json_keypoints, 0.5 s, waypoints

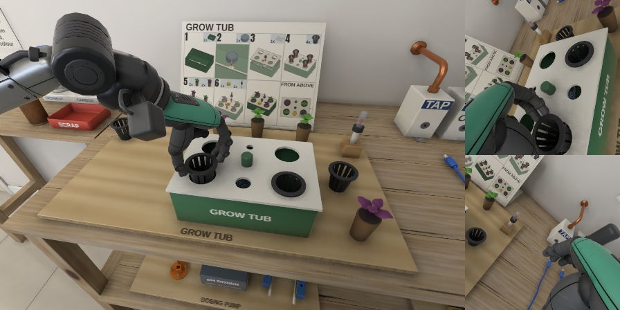R 398 -329 292, 0 0 -100, 100 0 0, 96, tips 15 -12 123, 21 106 124, 4 106 125, -13 107 122, -28 104 102. L 464 92 134, 9 4 -100, -64 77 -3, 52, tips 15 -9 125, 24 -76 125, 6 -76 126, -10 -41 59, -22 -41 53. Base. Head 6 29. Camera 174 9 389, 77 9 -64, 10 -100 -2
{"right": {"points": [397.9, -329.1, 411.5, 340.0, -328.9, 291.5, 456.0, -329.1, 291.5], "thumb": [15.0, -12.0, 123.1], "index": [21.1, 105.6, 124.2], "middle": [4.0, 106.3, 125.3], "ring": [-12.5, 106.7, 121.6], "little": [-28.2, 104.3, 102.2]}, "left": {"points": [452.7, 87.4, 253.7, 440.6, 120.0, 133.4, 486.5, 65.0, 135.2], "thumb": [15.0, -9.5, 124.8], "index": [23.7, -76.2, 125.1], "middle": [5.8, -76.2, 125.7], "ring": [-9.8, -40.9, 58.9], "little": [-21.7, -40.7, 53.3]}, "base": [0.0, 0.0, 0.000], "head": [0.098, 0.500]}

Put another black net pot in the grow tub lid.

{"right": {"points": [397.9, -329.3, 411.5, 340.0, -329.1, 291.4, 456.0, -329.3, 291.5]}, "left": {"points": [452.0, 87.4, 239.3, 439.1, 121.0, 118.9, 486.7, 64.0, 120.9], "thumb": [15.0, -8.4, 124.8], "index": [23.7, -77.3, 125.1], "middle": [5.8, -78.4, 125.8], "ring": [-9.8, -40.1, 58.9], "little": [-21.4, -40.7, 53.1]}}
